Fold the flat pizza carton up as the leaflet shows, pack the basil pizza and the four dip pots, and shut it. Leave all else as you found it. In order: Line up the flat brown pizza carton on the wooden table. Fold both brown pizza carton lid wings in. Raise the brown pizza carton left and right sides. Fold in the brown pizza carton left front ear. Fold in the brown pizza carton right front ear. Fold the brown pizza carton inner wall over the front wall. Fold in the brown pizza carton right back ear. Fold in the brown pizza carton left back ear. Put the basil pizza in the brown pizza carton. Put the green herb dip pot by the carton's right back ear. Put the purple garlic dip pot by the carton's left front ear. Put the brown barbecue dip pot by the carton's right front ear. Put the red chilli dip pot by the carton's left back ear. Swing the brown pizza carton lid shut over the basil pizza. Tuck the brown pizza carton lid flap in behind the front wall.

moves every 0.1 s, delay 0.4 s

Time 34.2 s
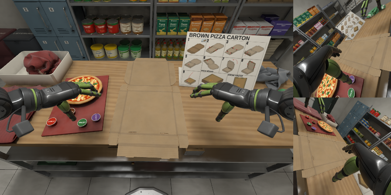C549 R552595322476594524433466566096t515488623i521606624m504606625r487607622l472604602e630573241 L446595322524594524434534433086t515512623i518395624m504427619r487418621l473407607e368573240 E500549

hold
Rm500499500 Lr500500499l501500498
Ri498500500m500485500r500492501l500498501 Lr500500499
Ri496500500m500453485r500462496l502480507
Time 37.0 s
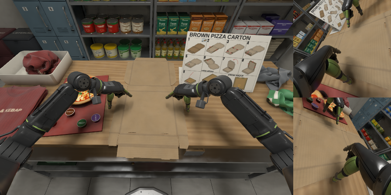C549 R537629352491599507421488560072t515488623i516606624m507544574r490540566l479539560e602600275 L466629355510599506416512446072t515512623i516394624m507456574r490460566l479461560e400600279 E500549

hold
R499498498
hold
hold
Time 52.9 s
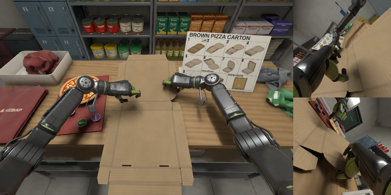C549 R530632383460580545412452506026t519518606i516575607m506544574r490540566l479539560e581602289 L479625359542587527410544497026t517482606i517425607m506456574r490460566l478461560e408604281 E500549

L471496533508495497500
L483497519
L494498506
L500499499
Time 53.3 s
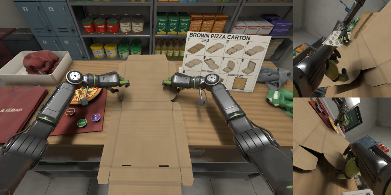C549 R530632383460580545412452506026t519518606i516575607m506544574r490540566l479539560e581602289 L466623375544581539413549497026t517482606i517425607m506456574r490460566l478461560e410601286 E500549

hold
Rt500501499
hold
L500505499
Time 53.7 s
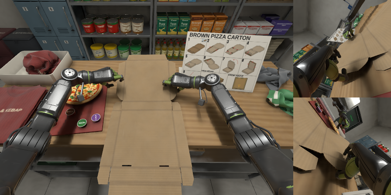C549 R530632383460580545412452506027t518518606i516575607m506544574r490540566l479539560e581602289 L461623381545578543414551497026t517482606i517425607m506456574r490460566l478461560e412599288 E500549

L499517500501500499500
L499525501501501498500
Rt500499500 L499528502501501498500
L503522502
L510513500500500499500
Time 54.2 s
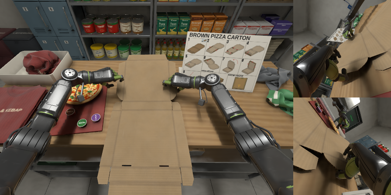C549 R530632383460580545412452506025t518519606i516575607m506544574r490540566l479539560e581602289 L461625381544578544414551497026t517482606i517425607m506456574r490460566l478461560e413600288 E500549

Rt500499500 L516505499
R500499499500501500500 L519500498
R500502500499503498500 L517499499500497503500
R500505501499507494500 L510501502499493508500
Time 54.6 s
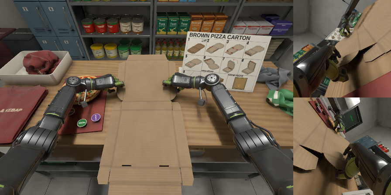C549 R530632383460580545412452506026t518519606i516575607m506544574r490540566l479539560e581602289 L462635382547577544415553498026t517482606i517425607m506456574r490460566l478461560e418601290 E500549

R500508502499510491500 L504503504498489511500e491501495
R500510503499511490500 L502504505498488512500
R499511503499511490500 L501504505498488513500t501500500
R499511503499512489500 L501503505498487513500t501499500
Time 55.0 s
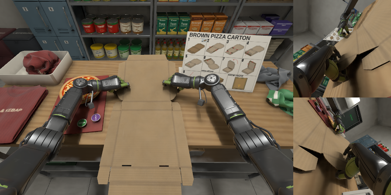C549 R530633383463581545412454510027t519518606i516575607m506544574r490540566l479539560e582603288 L469637382544578545414551496026t517482606i517425607m506456574r490460566l478461560e419604289 E500549

R499508503499511489500t500501500 L501502505498488512500
R499505503497511489500 L502502504497489512500i499500501
R499503502496511489500i499500501 L502501503496489512500t499498499
R499502502495510489500i499500502 L502501502496489511500i499499502
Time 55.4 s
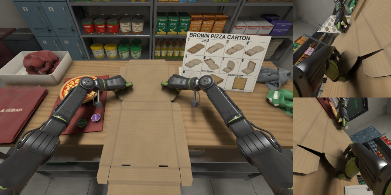C549 R531638385483586548409468525027t518518606i517575607m506544574r490540566l479539560e584603286 L468639385520586548408534479027t517483607i517425607m506456574r490460566l478461560e416603288 E500549

R498501502495510489500 L502501502496490511500t498498499
R498501503495511488500t500503498 L502501502495490512500
R498502502495511487500 L502502502494489512500t499497498
R499503502494511487500t499504497i499500503 L502502503495489512500
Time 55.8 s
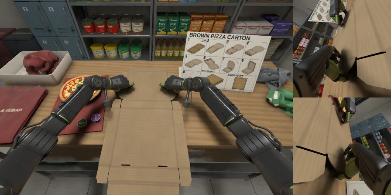C549 R532641386504589545410483540028t518517607i516575606m506544574r490540566l479539560e583602288 L467641387498589545409517463027t517483607i516425607m506456574r490460566l478461560e416600290 E500549

R499504502494511488500t500503497 L502503502495489513500i499499503
R500503503494511487500t500503497 L501502502494489513500t500497497
R500503502495509489500i499502504 L501501501495491511500t500497496
Rt499503496 Lt500497496
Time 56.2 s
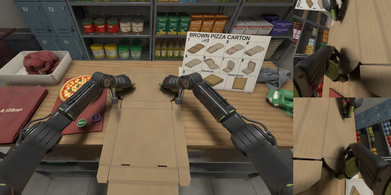C549 R533642388523590538415499553027t518517608i516575606m506544574r490540566l479539560e578600293 L466643388479590538414501450027t516483608i516425607m506456574r490460566l478461560e420598294 E500549

Ri499504504 Lt500497496
Li499497503
Rt499502496i499505504
L501500499
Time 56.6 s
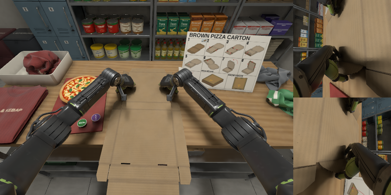C549 R533643389538588529423513562025t519518607i517573606m506544574r490540566l479539560e572598296 L466643389462588530421487440025t516482607i516426607m506456574r490460566l478461560e426596297 E500549

R498501500495504494500i499505504 L503500501496497506500t500499496i499497503
R495501502491508489500t499501496i499506504 L507500503492494511500i499496504
R491500503490510486500 L510499504490492513500
R489501502490509486500t498500496i498507504 L512500503490493513500
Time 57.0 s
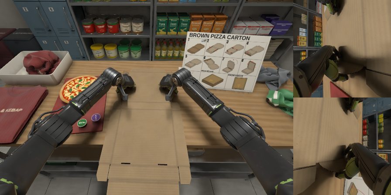C549 R534643389539588529423513563024t519519607i517573607m506544574r490540566l479539560e572598296 L466643390462588530422487439024t517481607i516426607m506456574r490460566l478461560e426596298 E500549

R486502500492506490500i498509505 L514501500493495510500t498500496i498493504
R483502498t499499497i498511505 L518501497495498506500i498491504
R480503497498499500500i498513504 L521502496498501500500i498489503
R479505497500497503500i498514503 L521503497501504496500i498488503
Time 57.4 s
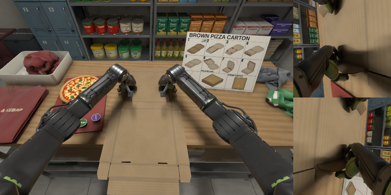C549 R533642391552584517433528568023t519520606i517571607m506544574r490540566l479539560e560591303 L467642392449584519429472435023t518481607i517429607m506456574r490460566l478461560e438589304 E500549

R479506496503495507500 L520505497503506492500i498488502
R480507495505493510500i498514502 L519506496505507490500t501500498i498488502
R481509496507491512500 L518507496506508488500t503499497
R483510496507491513500t502502498i499505501 L516508496507509486500t503498499i499496501
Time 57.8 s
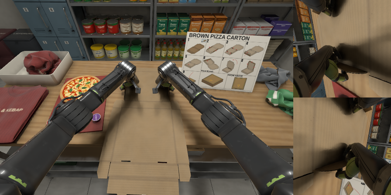C549 R529641392556582513436532569024t517519606i517571608m506544574r490540566l479539560e556590305 L470642392445582516432468434023t516481606i517429608m506456574r490460566l478461560e442588305 E500549

R486510496508491513500t502505499i500496499m500500498r500500498l500500498e518516487 L511509496508509486500t503496499i501504499m500500498r500500498l501500498
R491511495508492513500i501494499m500500497r500500497 L505509496508508486500i501507498m500500497r500500497
R495509495505494509500i501494499m500500497l501500497 L502507497505505490500t502497500i501507498m500500497l501500497
R498507496502497504500t503504500i500496499m500500497r500500497l501501497 L501506497502502496500t503497500i501505498m500500497r500500497
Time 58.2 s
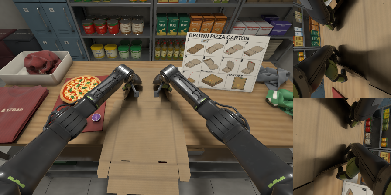C549 R524642392541587528425514564029t514518606i515580609m506544574r490540566l479539560e563597300 L476643392461587530421485440029t514481606i515419610m506456574r490460566l478461560e435595301 E500549

Rt503498501i500500499m500500503r500500502l500500502 Lt503503502i500499500m500500503r500500502l500500502
Rt505497502r500500502l500500502 Lt504503502i500498501r500500502l500500502
Rt506497502 Lt506503502i500498501
R501507499496503496500r500500502l500500501 L498506500496498504500t507503502r500500501l500500501
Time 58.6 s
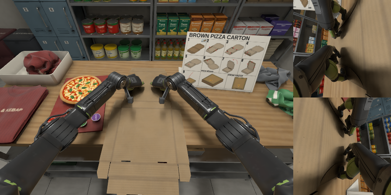C549 R520643391524588540418496557024t511521605i516575608m506544571r490540563l479539557e569600296 L479644392479588542415504448023t513479605i516426608m506456571r490460563l479461557e429599297 E500549

R503506500492506491500t509498501 L496505500493494509500
R505504500490508488500t509497501 L495503500491492513500t507503501
R507502499490509487500t508497501 L493501499490491514500
R509500497490509486500t506498501i500500501 L491500498490491514500
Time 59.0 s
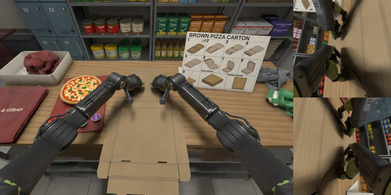C549 R520643391524588541418496557025t512520606i516575607m506544574r490540565l479539559e568600297 L480643392478588542415504448025t513480606i517425608m506456574r490460565l479461559e430599298 E500549

R512500497490509486500 L488500498491491514500t503502501
R516501498492507489500t503499501 L485500498493493511500t502501501
R518501497494505493500t501500501 L483501498495496507500i499500500
R518499495498500499500t499500500i500501501 L483498497498500501500t500499500
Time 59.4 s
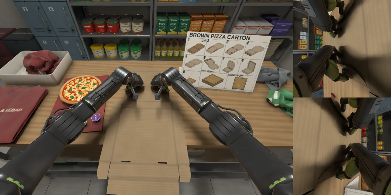C549 R522642391543587525426517565027t518518607i516575607m506544574r490540566l478539559e560593302 L477643392459587527423482439027t518482607i517425608m506456574r490460566l479461560e439592302 E500549

R516495493501496504500 L484494495501504496500t499499500
R511487491504492509500t497501499 L488486492504508491500t498499499
R506479488505489511500t497501499 L493478488505511488500t497499499
R504476484505488512500 L495475485504512487500
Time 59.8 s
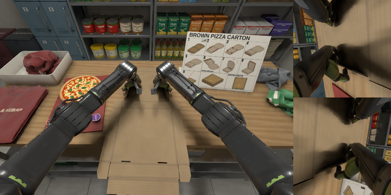C549 R528641390555583513435532568028t521517608i516575607m506544574r490540566l478539559e558590304 L471642391446583517431468435028t520484608i516425607m506456574r490460566l479461560e441589304 E500549

R503477482504487513500t498501500 L496477483503513487500e467504487
R503482477501487513500 L496481478501513488500
R503487470499487512500 L496486470499513488500
R502491463496487512500 L496490463496513488500
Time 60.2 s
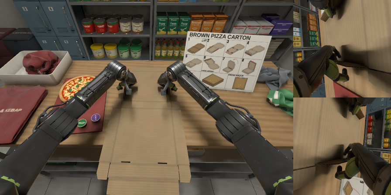C549 R532635387541588525423519561027t517518606i516576608m506544574r490540566l478539559e574595297 L468636388461588528419482444027t517482607i516425607m506456574r490460566l479461560e425594298 E500549

R502493458494487512500 L495493458494513488500
R501494456493487512500 L496494456493513488500
R501495455493487512500 L496495456493513488500
R502495455493487512500 L496495457493513488500
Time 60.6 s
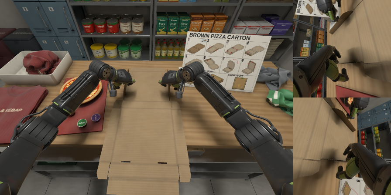C549 R532629376519593533411503545026t516518607i516576608m506544574r490540566l478539559e587598289 L467629377483593534408497460026t516482606i516425607m506456574r490460566l479461560e411596290 E500549

R502496456494488512500 L495496456493513489500
R503498454494489512500 L494498454493512489500
R505501452493490512500 L493501453493510489500
R507503451493492512500 L491503451492508489500
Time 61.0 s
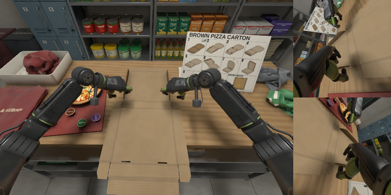C549 R531627358497596526404490527026t516518607i516576608m506544574r490540566l478539559e597601279 L466627359505596527403511478026t516482606i516425607m506456574r490460566l479461560e401599281 E500549

R508505450493493511500 L489505450493507489500
R509507449494494510500 L488507450493506489500
R509508448494495510500 L487509449493505489500
R509508447493496511500 L487509449493504490500
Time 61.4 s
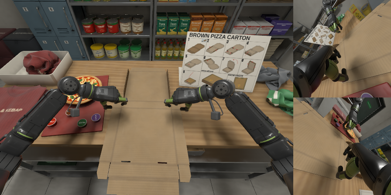C549 R532626338477596516404475514026t516518607i516576608m506544574r490540566l478539559e606603265 L464626339524596515404525492026t516482606i516425607m506456574r490460566l479461560e392602268 E500549

R509508448493496511500 L488508449493504490500
R510508449494495510500 L488508449493505490500e485490460
R510508449494495510500 L487509449493505490500e487487462
R506505463496497507500 L491506464495503493500
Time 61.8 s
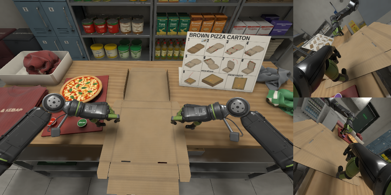C549 R535629316462592506408461509026t516518607i516576608m506544574r490540566l478539559e614603247 L460629317539592504408539496026t516482606i516425607m506456574r490460566l479461560e384602250 E500549

R502502484498498503500
R500501498499499501500
L500500502
hold
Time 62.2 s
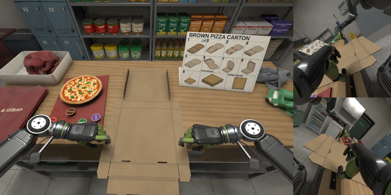C549 R539632294448585496415449507026t516518607i516576608m506544574r490540566l478539559e618599231 L455633296552585493415552498026t516482606i516425607m506456574r490460566l479461560e379597235 E500549

R500499500
hold
R500503500 L500503500
R500514502 L500514502500501500500
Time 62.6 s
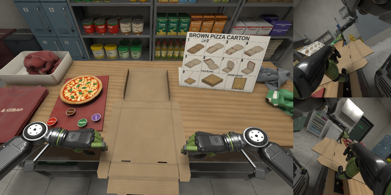C549 R539633292447584495415447507026t516518607i516576608m506544574r490540566l478539559e618599230 L455633294553584492415553497026t516482606i516425607m506456574r490460566l479461560e379597234 E500549

R500524503 L500524503
R500528503 L500529504
R498526503 L502526503
R493518502 L507518502
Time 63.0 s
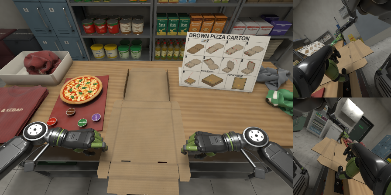C549 R539634293447585495415447507026t516518607i516576608m506544574r490540566l478539559e617601231 L455634295553585491415553498026t516482606i516425607m506456574r490460566l479461560e380599235 E500549

R487510501500500499500 L513510501
R483503501500500498500 L517503500500500501500
R484499501500500496500 L516500499500500504500
R490498500500500492500 L510498499501501509500
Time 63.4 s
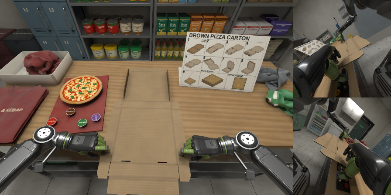C549 R538645294447584494415447507026t516518607i516576608m506544574r490540566l478539559e612606231 L456646296553584491415553498026t516482606i516425607m506456574r490460566l479461560e384604236 E500549

R496497499500499487500 L504497499501501513500
R499497499499498485500 L502496499500501515500
R499497499499498485500 L502496499500501515500
R499496499500499485500 L502496500501502515500
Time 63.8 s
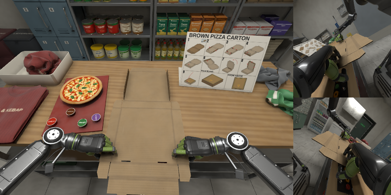C549 R532647294451587494413451507026t516518607i516576608m506544574r490540566l478539559e611608234 L462648296549587491413549498026t516482606i516425607m506456574r490460566l479461560e386606238 E500549

R498496500500499485500 L502496500501502515500
R498495500499498484500i500499500 L502495500500501516500t500499500
R498495500499498484500 L502495499500501516500i500500501
R498495500500499484500 L503495500501501516500t499498499
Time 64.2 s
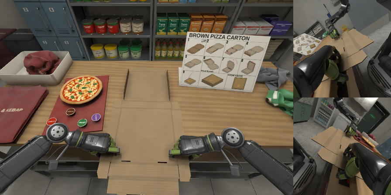C549 R532646294471595492404471505027t516518607i516576608m506544574r490540566l478539559e613605240 L462647296529595491404529501026t516482607i516425607m506456574r490460566l479461560e383602243 E500549

R498496500500499484500t500502498 L503495500501502516500i500499502
R497496500500498484500 L503495499500502516500t499497497
R497495499500498484500t499503497i499501502 L504496499500502516500
R496495499499498483500t499503497i499502503 L504496499501502517500t498496497i499498503
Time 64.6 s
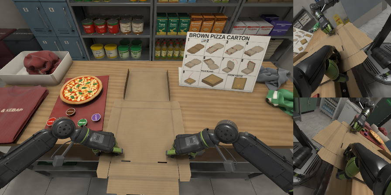C549 R532645294493599491400493504027t517517608i516575606m506544574r490540566l478539559e612605249 L462645296507599491400507502027t517483608i516425606m506456574r490460566l479461560e384602250 E500549

R495495499499498483500 L505495499501502517500t498497497
R494495500500498484500t499503496i499503503 L506495498500502516500t497497497i499497503
R491495499500498486500i499504503 L509495497500502514500i499496503
R487495498499498489500i499505503 L514495497500501511500t498497497i499495503
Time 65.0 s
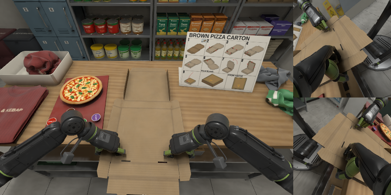C549 R532644294515598491401515502027t517517608i517574606m506544574r490540566l478539559e606607258 L462644296485599492401485504026t518483608i517426606m506456574r490460566l479461560e389603259 E500549

R484495497499499492500i499506502 L516495496500501508500t499497496i499494502
R486496497500499498500 L514495497500501502500i499494501
R491496501501500502500i499504501 L510496500500500498500
R496497510503503501500i500502500 L507497510503497498500
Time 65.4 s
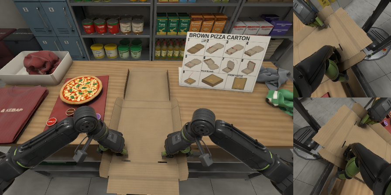C549 R531642294534594491406534500024t518519606i517573608m506544574r490540566l478539559e598609268 L463642296465594493406466505025t516482607i516427608m506456574r490460566l479461560e396606268 E500549

R500498520505505500500i500499499 L507498519506494500500
R501499525507506499500i501497498 L507498524507493501500t499499498i500501499
R501499525507506499500t499501498 L507498524507493501500t500500498
R501499525507506499500 L506498523507493501500i500502499
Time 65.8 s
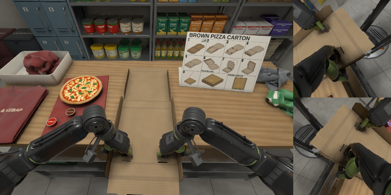C549 R527641295536593492407537502027t517519606i516578610m506544574r490540566l478539559e596609270 L467641296463593494407464504026t516480606i516422609m506456574r490460566l479461560e399606270 E500549

R501499524507506500500t499500499 L506499522507493500500t500500499i500502499
R501499525508506500500 L506499523507493500500t500501499
R501499525508506499500t499500499 L507498524508492501500
R501499525508506499500 L507498524508492501500t501501499i500501500
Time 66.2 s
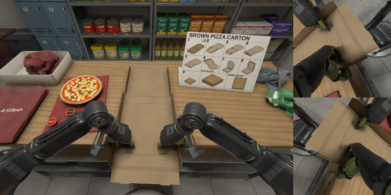C549 R529641306538593497408538514026t517519606i516576608m506544574r490540566l478539559e595608272 L468641307463593499408463490026t516480605i516422608m506456574r490460566l479461560e401606273 E500549

R501499525507507499500t500500499 L506499523507493500500
R501499524507507499500 L506499523507493500500t502500499
R501499521507505500500t502500499 L505499520507494501500
R500499512504502500500t502501499 L505498511504497500500
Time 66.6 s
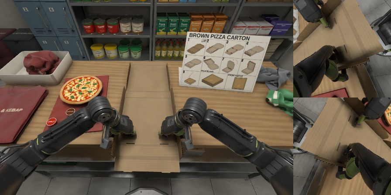C549 R531641317539592503411537527026t516519606i516576608m506544574r490540566l478539559e595607274 L470641317461592505410463476026t516481606i516424608m506456574r490460566l479461560e405607276 E500549

L504498503
Rt502501499 Lt501499499
R497499498500500500500 L503499498500500500500t501499498
hold
